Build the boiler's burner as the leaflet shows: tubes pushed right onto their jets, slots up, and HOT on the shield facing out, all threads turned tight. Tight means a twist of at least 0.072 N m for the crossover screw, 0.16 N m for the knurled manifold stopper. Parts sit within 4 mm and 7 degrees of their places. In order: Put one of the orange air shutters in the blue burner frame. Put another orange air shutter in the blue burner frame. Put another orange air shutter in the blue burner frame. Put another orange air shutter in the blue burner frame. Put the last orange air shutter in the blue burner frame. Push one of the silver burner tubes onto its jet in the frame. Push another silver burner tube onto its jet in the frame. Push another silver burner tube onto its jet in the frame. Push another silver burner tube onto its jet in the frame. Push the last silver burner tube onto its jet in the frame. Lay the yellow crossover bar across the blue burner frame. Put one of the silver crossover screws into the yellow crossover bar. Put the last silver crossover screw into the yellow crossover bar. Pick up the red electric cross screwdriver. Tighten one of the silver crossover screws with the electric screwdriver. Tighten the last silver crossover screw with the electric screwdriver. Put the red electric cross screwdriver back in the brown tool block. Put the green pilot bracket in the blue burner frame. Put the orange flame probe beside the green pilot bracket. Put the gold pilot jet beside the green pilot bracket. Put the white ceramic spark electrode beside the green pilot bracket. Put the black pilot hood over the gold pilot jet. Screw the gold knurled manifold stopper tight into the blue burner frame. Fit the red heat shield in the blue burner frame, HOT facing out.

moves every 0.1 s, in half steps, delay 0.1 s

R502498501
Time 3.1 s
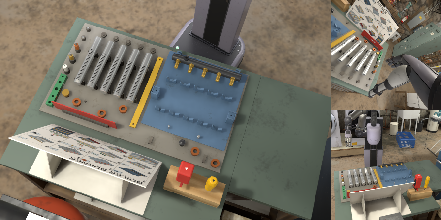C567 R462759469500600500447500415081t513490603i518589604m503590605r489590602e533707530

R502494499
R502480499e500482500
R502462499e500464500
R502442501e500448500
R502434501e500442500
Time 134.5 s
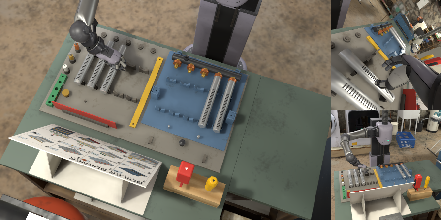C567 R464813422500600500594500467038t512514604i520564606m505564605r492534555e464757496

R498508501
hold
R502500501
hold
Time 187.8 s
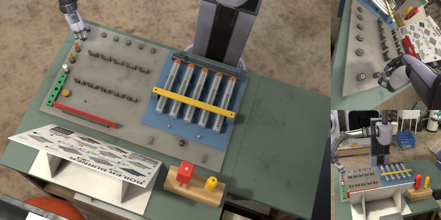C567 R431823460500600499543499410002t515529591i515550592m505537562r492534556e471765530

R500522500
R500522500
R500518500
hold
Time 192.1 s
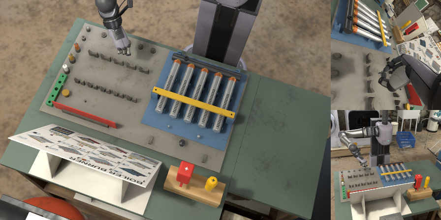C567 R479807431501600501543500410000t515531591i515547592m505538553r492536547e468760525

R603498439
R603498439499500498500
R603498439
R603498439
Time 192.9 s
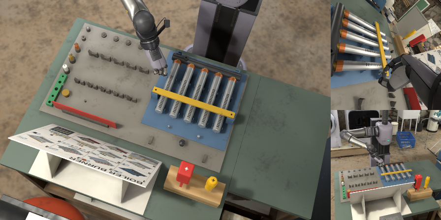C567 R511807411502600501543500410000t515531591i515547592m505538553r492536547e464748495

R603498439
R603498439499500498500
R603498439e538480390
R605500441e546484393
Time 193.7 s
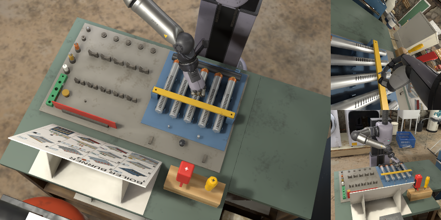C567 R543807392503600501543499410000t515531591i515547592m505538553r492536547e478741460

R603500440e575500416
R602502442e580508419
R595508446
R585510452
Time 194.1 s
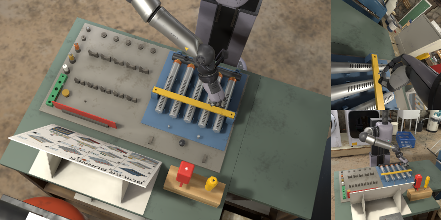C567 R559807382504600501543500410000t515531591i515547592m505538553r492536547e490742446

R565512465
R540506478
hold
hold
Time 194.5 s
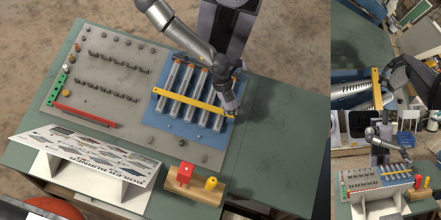C567 R567809377504600501543500410000t515531591i515547592m505538553r492536547e497743441

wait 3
R501500502
R501500504
hold
hold
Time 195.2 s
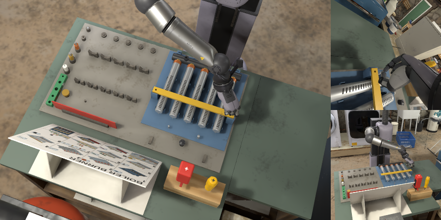C567 R567809377504600501543499410000t515531591i515547592m505538553r492536547e497743441

hold
R512506495
R520512489
R522516488
R517516490
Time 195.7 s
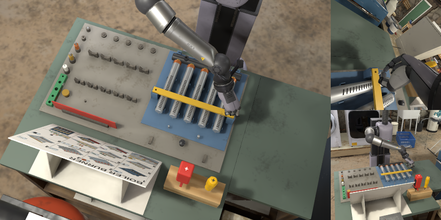C567 R569810377504600501543499410000t515531591i515547592m505538553r492536547e499744439

hold
hold
hold
hold
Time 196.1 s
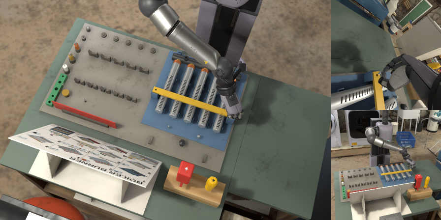C567 R570812376504600501543499410000t515531591i515547592m505538553r492536547e500745439

R501502502498500501500
R501504502497500503500
R501506504496500505500
R501504504498500508500
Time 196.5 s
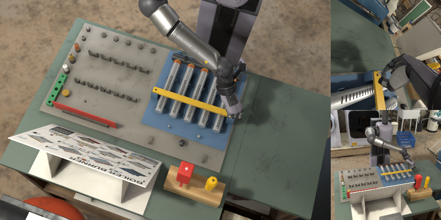C567 R570813376503600500543499410000t515531591i515547592m505538553r492536547e501745439

hold
hold
R502500501
hold
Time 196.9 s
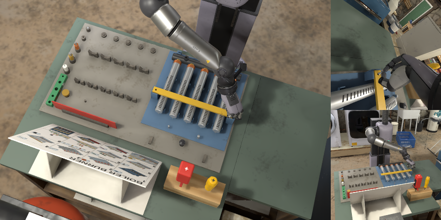C567 R570813376500600499543499410000t515531591i515547592m505538553r492536547e501744438

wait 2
R500500500499500502500
R500502500
R500504500
R502504501
R501506502
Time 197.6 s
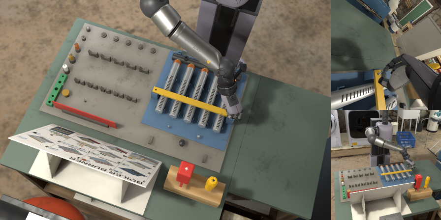C567 R570814376499600499543500410000t515531591i515547592m505538553r492536547e502745438

hold
hold
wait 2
R502500501
R502502501
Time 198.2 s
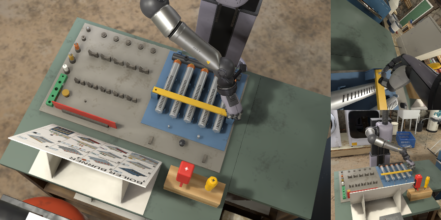C567 R570814376499600499543500410000t515531591i515547592m505538553r492536547e502745438

R502506501
R502510501
R502510501
R502508501
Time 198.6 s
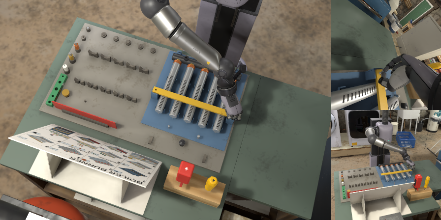C567 R570816376499600499543500410000t515531591i515547592m505538553r492536547e502746438

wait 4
Rt501503498i501497498
Rt500501500i500499500
Rt500498500i500502500
Rt500497500i500503500
Rt500495500i499505500
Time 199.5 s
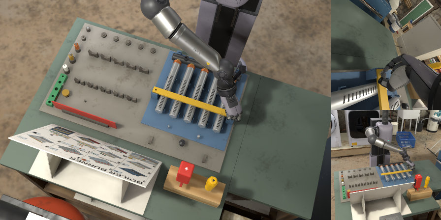C567 R570816376499600499543500410000t515530591i515548592m505538553r492536547e502746438

Rt500495500i499505500m500499504r500499504
Rt500497500m500500505
Rm500500505r500500505
Rm500500505r500499505
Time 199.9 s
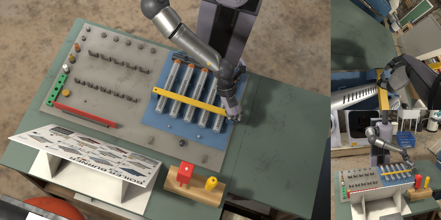C567 R570816376499600499543500410008t515525591i515553592m505537557r492535550e502746438

Rm500499504
Rm500500502r500499503
Rm500500502
hold
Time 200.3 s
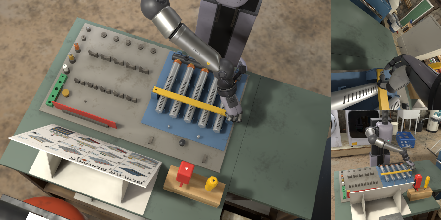C567 R570816376499600499543500410008t515525591i515554592m505537562r492534555e502746438

hold
R501492502i500499500
R499482504t500503499i501497499m500500499r500500499e493498504
R491472508t500503500i501497500m500500501r500499500
R478466517t500501499i500498499r500499500
R455466533t500503499i500497499m500500499r500500499
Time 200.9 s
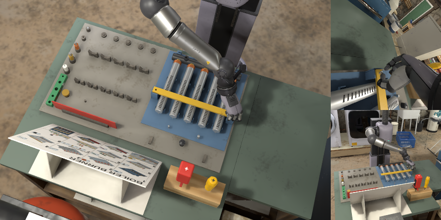C567 R569814376499600499543500410004t515527590i515551591m505537562r492533555e500745439

R431472551t500498500i499500500m499500500r500501500
R403482569t500501500i500498500m500500499
R382494584t500501501i500500501m500500501r500500501e393490596
R371502593t500501500i500499500e387502615
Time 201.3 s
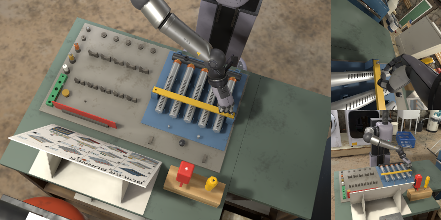C567 R558810384499600499543499410003t515528590i515550591m505537562r492534555e487741449

R365506598t500501500
R364508600
R364508600
R364508600
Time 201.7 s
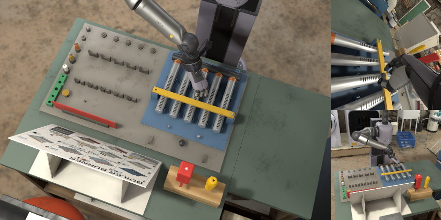C567 R536811399499600498543499410002t515529590i515550591m505537562r492534555e471742471

R365508598e443540681
R365508598e461556689
R365508598e486570690
R363508597
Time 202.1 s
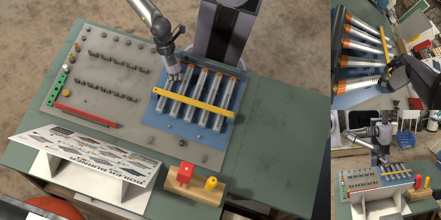C567 R514812415499600498543499410002t515529590i515550591m505537562r492534555e464750500

R363508597
R365508598502498499500
R363508597
R363508597
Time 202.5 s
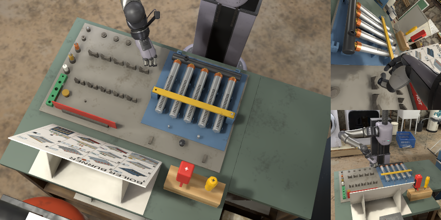C567 R492813430500600499543499410002t515529590i515550591m505537562r492534555e469763526

R361508599
R361510599
R361508599502500501500
R361508599
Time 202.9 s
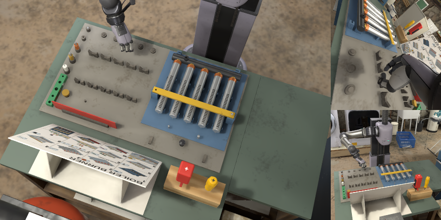C567 R470814446500600499543499410002t515529590i515550591m505537562r492534555e478771539

R361508599
R364512594
R374518588
R395524574
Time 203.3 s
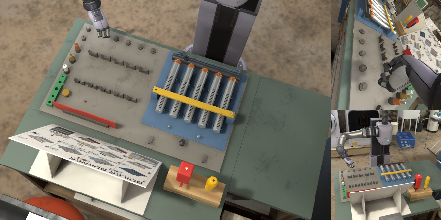C567 R449816461500600499543499410002t515529590i515550591m505537562r492534555e480773541

R419530556
R448532535
R472528519
hold
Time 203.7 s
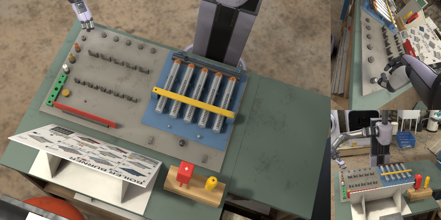C567 R436821470500600499543499410002t515529590i515550591m505537562r492534555e478772539

R497508503
hold
hold
hold
hold
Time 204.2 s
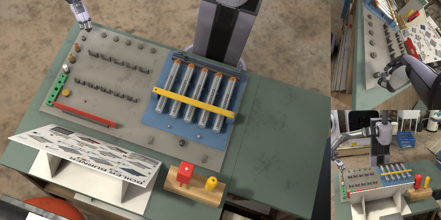C567 R435823471500600499543500410002t515529590i515550591m505537562r492534555e478772539

hold
R501498496
hold
hold
R503500497
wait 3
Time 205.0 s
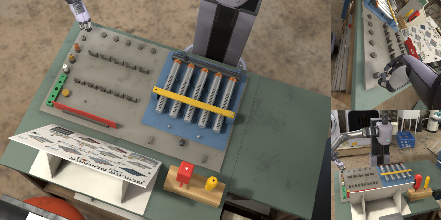C567 R435823471500600499543500410002t515529590i515550591m505537562r492534555e478772539

R500502500
R500508500
R500516500
R500522500
R500524500
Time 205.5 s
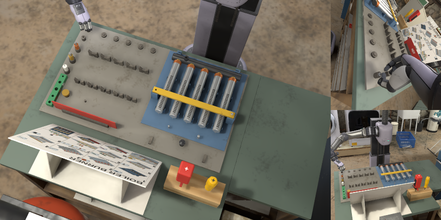C567 R435825471500600500543500410002t515529590i515550591m505537562r492534555e478772539

R500520500
hold
hold
hold
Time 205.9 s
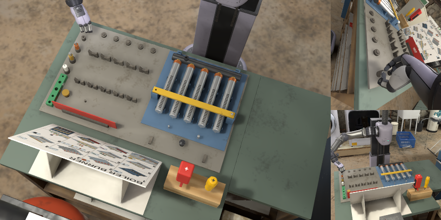C567 R435828471500600499543499410002t515529590i515550591m505537562r492534555e478772538

R502500499
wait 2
Rt500504500i501496500
hold
Rt500504500i501495500
Rt500501499i500499499
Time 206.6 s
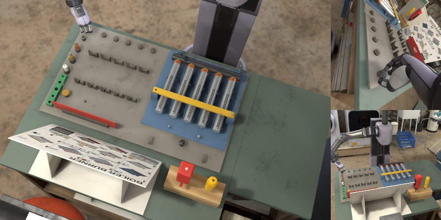C567 R435828471500600499543499410000t515530591i516548592m505537562r492534555e478772538

Rt500503498i500497498m500500498r500500498
Ri500497497m500500497
Rt500504498i500496498r500500497
R501496498m500500497
R501494498r500500498
R501488498t501505498i501495498m500500497r500501498
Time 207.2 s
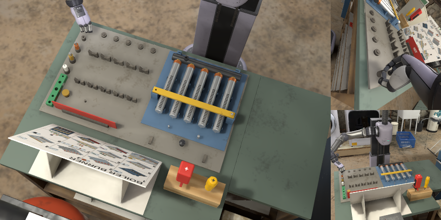C567 R435828471500600499543500410000t514531590i515548592m505537559r492534552e478772538

R502484499r500500498
R502478499t501503499i501497499m500500498r500501498e502504501
R502470501e502506501
R502458499
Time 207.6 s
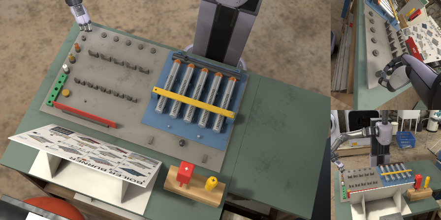C567 R435825471500600500543500410000t515531590i516547592m505537556r492535550e478773538

R503448497i500497498
R506438493
R515436486
R526436474
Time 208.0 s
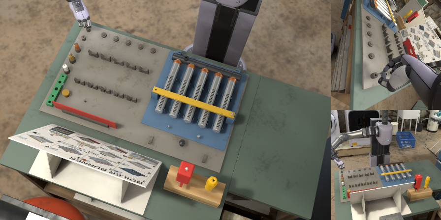C567 R435817471500600499543500410000t515531591i515547592m505537556r492535550e478772539

R538444461501500498500
R551454448
R563468435
R572480425
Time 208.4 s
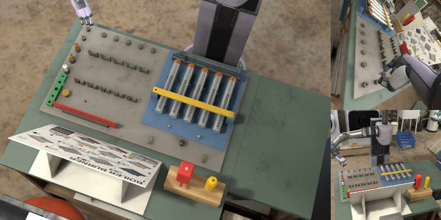C567 R441809465500600500543500410000t515531591i515547592m505537556r492535550e477771539

R580490419501500498500
R583496416
R586498413
R586500413
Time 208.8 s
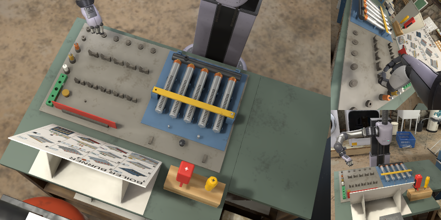C567 R453807452501600500543500410000t515531591i515547592m505537556r492535549e475768535

R586500413499500498500t500504498i501496498
R586500413t500505498m500500499r500500499
R586498413t500505497i501495497m500501498r500501498
R586498413501500498500t501506497i501494497
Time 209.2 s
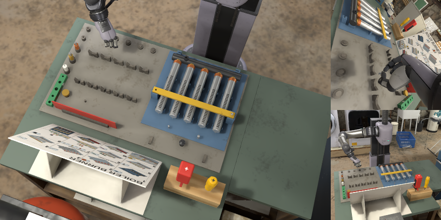C567 R466807438502600500543499410000t515531591i516547592m505537555r492535549e470763528

R585498415
R585498415m500500499
R585500415i501494496r500500499
R585500415499500498500
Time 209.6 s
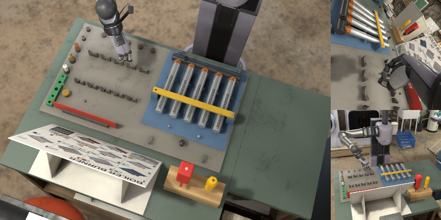C567 R479807424502600501543500410000t515531591i516547592m505538553r492536548e465756515

R585500415
R583502416
R579504421
R571510429
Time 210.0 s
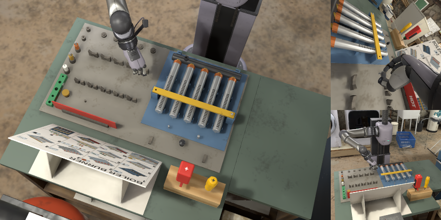C567 R492807410503600501543499410000t515531591i515547592m505538553r492536547e464749499

R559514440
R549516454
R535518466t500506497i501495497
R523516480t500504498i501497498
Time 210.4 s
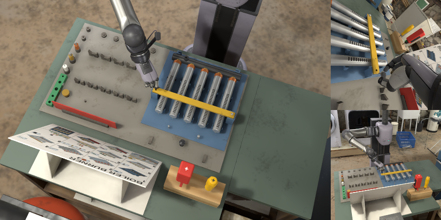C567 R501810401503600501543499410000t515531591i515547592m505538553r492536547e466745487

R514512489t500503499m500500501r500500501
Rm500500502r500499502
Ri500497499
R502500501t500503498m500499502r500499502
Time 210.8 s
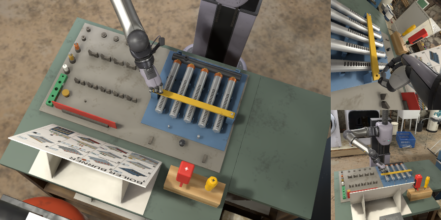C567 R503812399504600500543499410000t515530591i516547591m505538554r492535548e466745485

hold
hold
R502498501501500498500
R502500501500500500500
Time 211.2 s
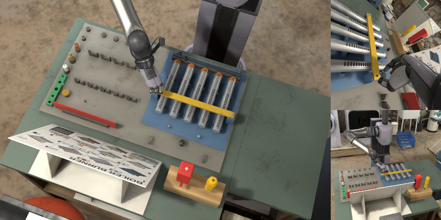C567 R503812399504600500543499410000t515531590i515547592m505537556r492535549e466745485

R501500502499500504500
R501502502497500510500
R501504504497500512500
R501506504496500513500
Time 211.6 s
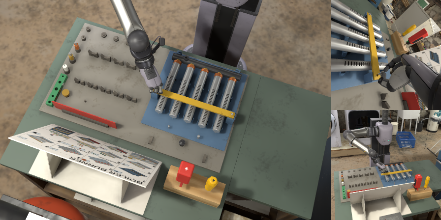C567 R503812399501600500543499410000t515531590i515547592m505537556r492535550e466745485

hold
hold
hold
hold
